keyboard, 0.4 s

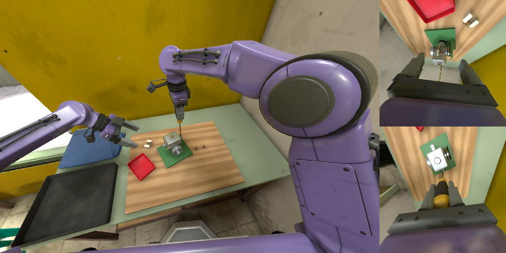R -45 362 402, 0 100 0, -33 0 95, 30. L -241 440 343, 63 76 14, -21 0 98, 85. Base. Camera 639, 0 74 67, 100 0 0

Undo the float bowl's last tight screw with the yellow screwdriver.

R> f5 e11 x30
